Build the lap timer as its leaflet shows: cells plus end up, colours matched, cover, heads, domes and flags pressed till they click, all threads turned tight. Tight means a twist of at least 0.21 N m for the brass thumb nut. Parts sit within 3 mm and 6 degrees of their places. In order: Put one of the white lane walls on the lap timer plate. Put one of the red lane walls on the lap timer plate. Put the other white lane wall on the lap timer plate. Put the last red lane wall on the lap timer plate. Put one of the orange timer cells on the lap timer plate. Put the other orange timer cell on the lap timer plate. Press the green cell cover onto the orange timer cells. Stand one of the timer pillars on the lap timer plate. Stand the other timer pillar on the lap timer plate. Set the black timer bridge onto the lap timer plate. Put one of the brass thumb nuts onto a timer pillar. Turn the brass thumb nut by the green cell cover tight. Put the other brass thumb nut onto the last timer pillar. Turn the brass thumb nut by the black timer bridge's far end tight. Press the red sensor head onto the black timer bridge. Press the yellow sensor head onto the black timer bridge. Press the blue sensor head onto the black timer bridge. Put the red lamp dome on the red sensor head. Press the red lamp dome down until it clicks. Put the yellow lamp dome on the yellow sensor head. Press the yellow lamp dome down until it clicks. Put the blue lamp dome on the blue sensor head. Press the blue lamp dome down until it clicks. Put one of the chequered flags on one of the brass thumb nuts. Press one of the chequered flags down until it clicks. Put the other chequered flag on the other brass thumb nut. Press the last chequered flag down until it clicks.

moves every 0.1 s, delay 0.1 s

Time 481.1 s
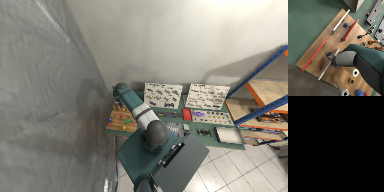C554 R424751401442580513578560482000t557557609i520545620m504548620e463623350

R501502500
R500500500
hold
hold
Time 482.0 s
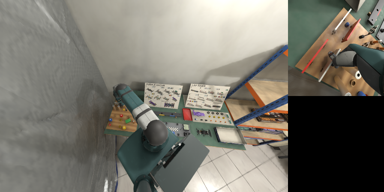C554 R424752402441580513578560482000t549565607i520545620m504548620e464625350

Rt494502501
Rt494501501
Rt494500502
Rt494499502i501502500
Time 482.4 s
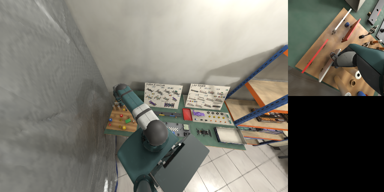C554 R424752402441580513578560482000t543567608i520545620m504548620e463625350

Rt494498502
Rt494498502i501502501
Rt496499502i500501501
hold
R500499501
R500493500
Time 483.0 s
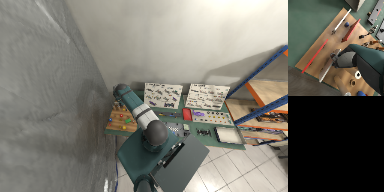C554 R424752402441580513578560482000t542566609i520546620m504548620e463625350

R500485500
R500474500
R501463500500499500500
R509456498500496500500
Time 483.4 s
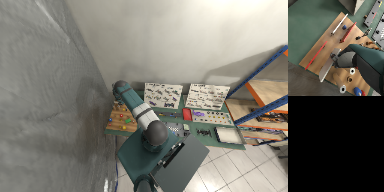C554 R424743402441580513578560483000t542566609i520547621m504548620e463618350

R520456494500492500500
R533471490500486500500
R543490488500482500500
R547499487500481500500
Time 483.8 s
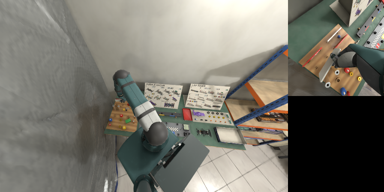C554 R434728398440580504579561496000t542566609i520547621m504548620e468597351

R548501486500480500500
R548501486500481500500
R548501485500482500500
R547500484501482500500
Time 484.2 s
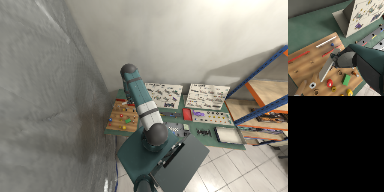C554 R456729392441580487577560519000t542566609i520547621m504548620e478590355

R546501483501481500500
R544501482500481499500
R544501480500482499500
R543501477500482499500
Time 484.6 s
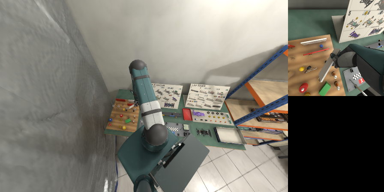C554 R476729383447580472569560541000t542566609i520547621m504548620e491586357

R542501475501482499500
R541501474501482499500
R539500473500482499500
R538500471500483499500
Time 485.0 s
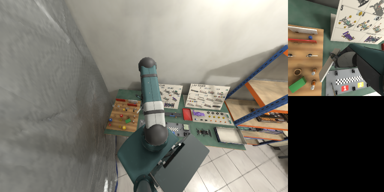C554 R495730372457581460556558559000t542566609i520547621m504548620e503583359

R537501469501483499500
R536501468500483499500
R536501466500484499500
R535501466500485499500
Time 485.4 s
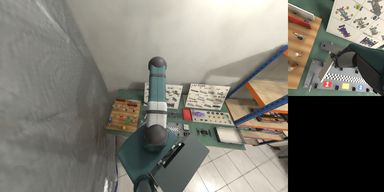C554 R512730357470582451540557572000t542566609i520547621m504548620e517582359

R535501465500486499500
R535503465500487499500
R534507467500488499500
R527520474500491499500
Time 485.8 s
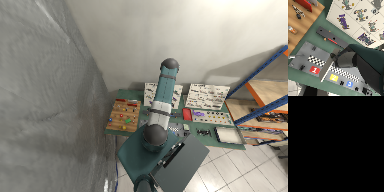C554 R527731342482583447526556579000t542566609i520547621m504548620e534583356

R518532482500494499500
R509530491
R503520497
R501510499
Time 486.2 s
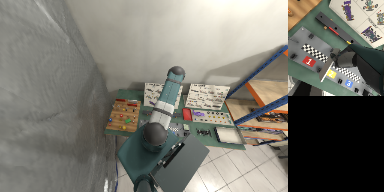C554 R534743335487583445520556580000t542566609i520547621m504548620e546596356

hold
hold
hold
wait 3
R500505500499501500500
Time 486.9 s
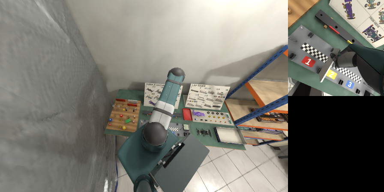C554 R534744335487583446520556580000t542566609i520547621m504548620e547598357

R501510500499502501500
R501511500499502501500
R500510500
R499506499500500500500
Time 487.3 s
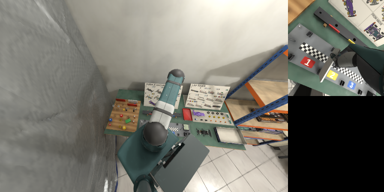C554 R535748335486582445522557579000t542566609i520547621m504548620e547602357

R499503498
R499503498
R499504499
R498505501
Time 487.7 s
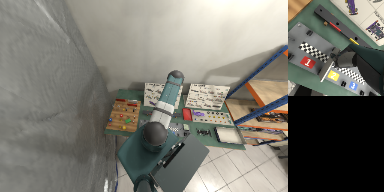C554 R534750335486582445522557579000t542566609i520547621m504548620e547604357

R498506503
R499504502
hold
hold
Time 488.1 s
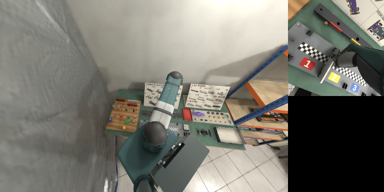C554 R534752335485582445522557579000t542566609i520546620m504548620e547606358

Rt504490505i500499499
hold
Rt504490505
Rt504489505
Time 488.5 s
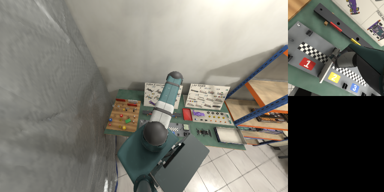C554 R534752335485582445522557579000t545559613i520545619m504548620e547606358

Rt502496502
Rt500501499
Rt499504498
hold
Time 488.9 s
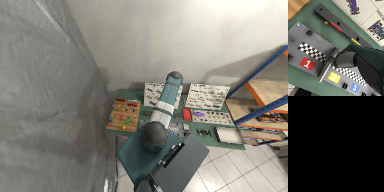C554 R534752335486582445522557579000t547553616i520545619m504548620e546606358

hold
R501494500t507502496
R501486501500501500500
R496482504500504500500t506502496
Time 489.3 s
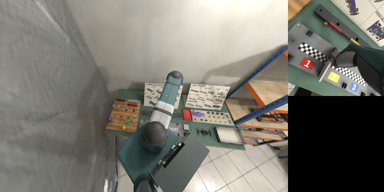C554 R534750335485582445522557579000t551556613i520545619m504548620e547605358

R489482509500506501500t505501497
R478487519500510501500
R470493526500515501500
R466495529499518501500t501500500
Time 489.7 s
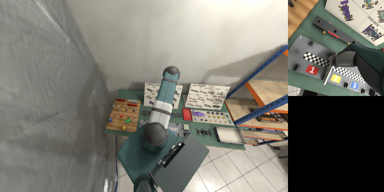C554 R527743342478582447531557576000t557557609i520545619m504548620e539597359

R466495530499519501500
R466495530500519501500
R466495529500520501500
R466495529500521501500
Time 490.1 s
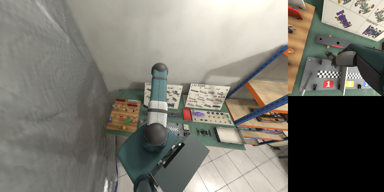C554 R511741355462581455550559564000t557557609i520545619m504548620e522594362

R466495529500522501500
R466495529499522501500
R465495529499522501500
R465495528500523500500
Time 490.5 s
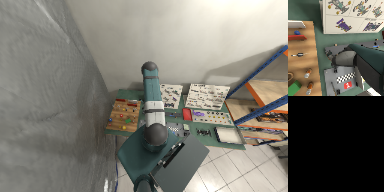C554 R496739368449580469568560543000t557557609i520545619m504548620e507592362

R466495528500523500500
R466495529500523500500
R465495528500524500500
R465495528500525500500
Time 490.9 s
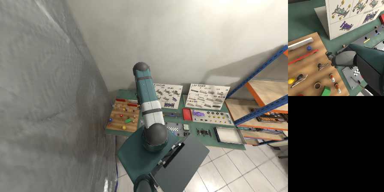C554 R480737382441580488578560517000t557557609i520545619m504548620e495592360

R465496528500524500500
R469502525500522500500
R474509520500519500500
R484514512500512500500
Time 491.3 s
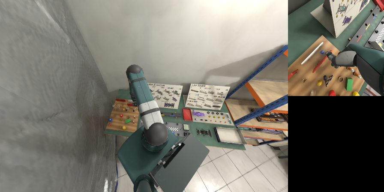C554 R466737394440580509579560488000t557557609i520545619m504548620e485594359

R494516505
R500510501
hold
hold
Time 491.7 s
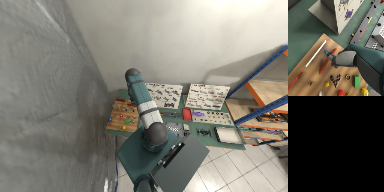C554 R463742396441580513578560483000t557557609i520545619m504548620e482601359

hold
hold
R500505500t500499500
R501512500
R501518500
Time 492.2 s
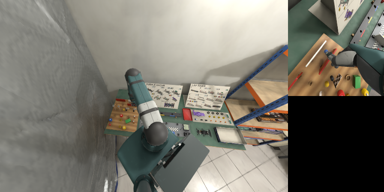C554 R463743396441580513578560483000t557557609i520545619m504548620e482602359

R501521500
R501517502
R501511503
R500505502
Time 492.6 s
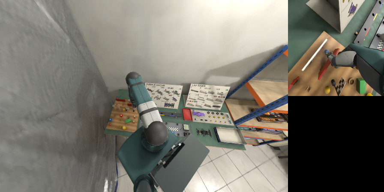C554 R463751397441580513578560483000t557557609i520545619m504548620e482609360

R500502500
hold
hold
Rt492505500
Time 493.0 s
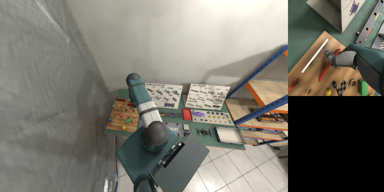C554 R463752397441580513578560483000t557557609i520545619m504548620e482611360

Rt491509497
Rt492508497
Rt493506498
Rt494503500
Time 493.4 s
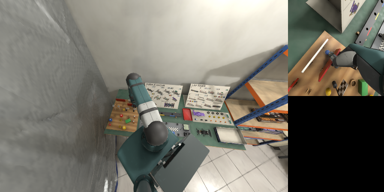C554 R463752397441580513578560483000t548565607i520545619m504548620e482611360

Rt494502501
Rt494501501
Rt494502501
Rt494502501
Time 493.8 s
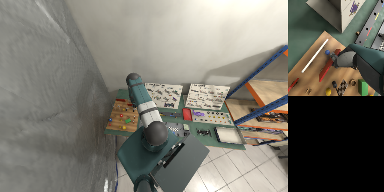C554 R463752397441580513578560483000t542566608i520545619m504548620e482611360

hold
hold
R500494501t496502500
R500485501
R500473500
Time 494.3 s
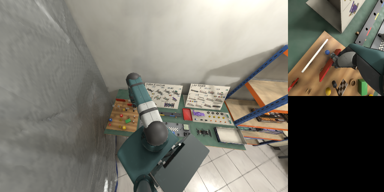C554 R463751397441580513578560483000t541567609i520546620m504548620e483610360

R500463500
R500451500
R503444499499499500500
R513447494499495500500
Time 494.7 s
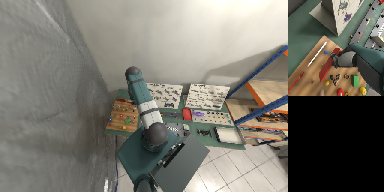C554 R463735397441580513578560483000t541567609i520547620m504548620e483595358

R524457490499490500500
R534478486499486500500
R541498483499484500500
R544509481498484500500
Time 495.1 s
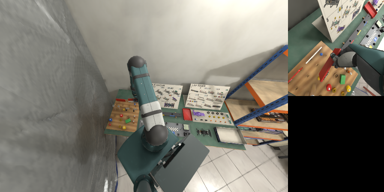C554 R475717392440580503580560496000t541567609i520547620m504548620e494577354

R544513481498484500500
R543514481499484500500
R543514480499485501500
R542514480499485501500
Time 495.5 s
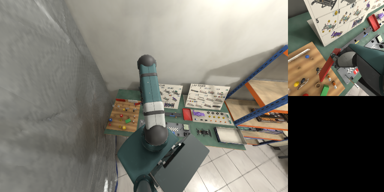C554 R492722384441580488579560512000t541567609i520547620m504548620e504579357

R540515479499484501500
R534514475499481501500
R525513470499478501500
R513512467499476501500
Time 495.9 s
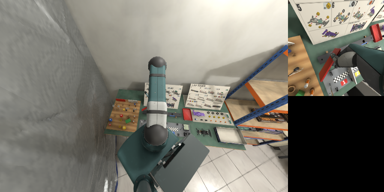C554 R510729373445579472573562530000t541567609i520547620m504548620e518583359

R501510466499474501500
R492509466499473501500
R487508467499474501500
R484506468499474501500
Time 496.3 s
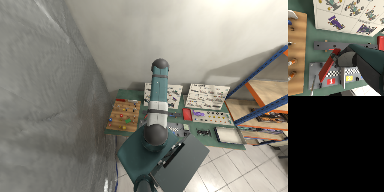C554 R512733358458577452555564555000t541567609i520546620m504548620e521586360

R484507468499474501500
R485513471499475501500
R488518476499478501500
R493519486499487501500
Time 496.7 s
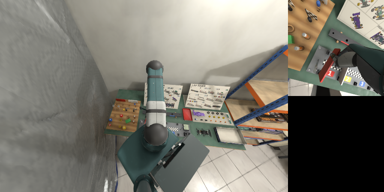C554 R506737344479576438528565571000t541567609i520546620m504548620e513591362

R498516495500496500500
R500510499
R501503500500500500500
hold
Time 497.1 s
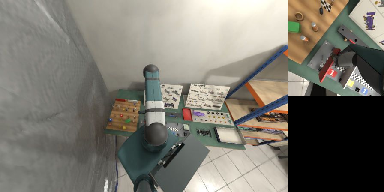C554 R504744339486575436519566573000t541567609i520546620m504548620e510598364

hold
R500500500
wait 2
R500503499501501500500
R500506499502501500500
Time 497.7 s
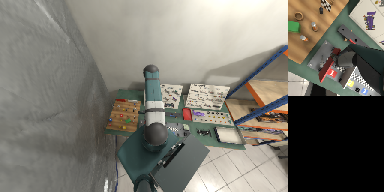C554 R505744339486575436519566573000t541567609i520546620m504548620e510598364

R501508499502501500500
R501509499501501500500
R500508499
R500507500
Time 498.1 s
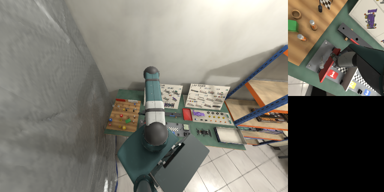C554 R505748339485577438520564574000t541567609i520546620m504548620e510602365

R500504501
R500502503
R499503501502500500500
R498504499504500500500
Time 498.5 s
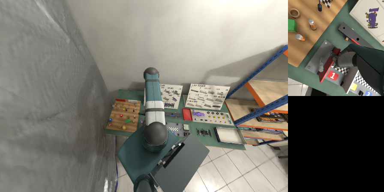C554 R505750340485577438520564574000t541566610i520546620m504548620e510604365

R498504498504500500500
R498504498503500500500
R499504498502500500500
hold
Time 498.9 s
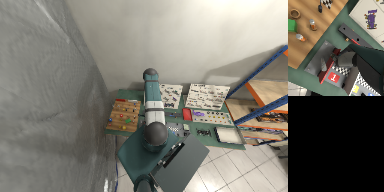C554 R504751339485580442520560578000t541567609i520545619m504548620e509606365

hold
R499498499
R499494499
R500491499
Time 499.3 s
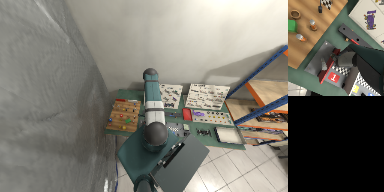C554 R504751339485580443520559578000t541567609i520545619m504548620e509606365

R501489500
R500490500501500500500
R500492500
R500495500500499500500
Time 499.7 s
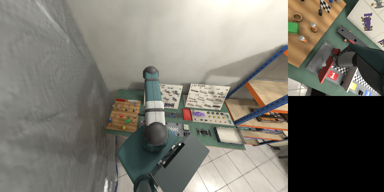C554 R504747339485581443520559578000t541567609i520546620m504548620e509602365

hold
hold
hold
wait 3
R502503500
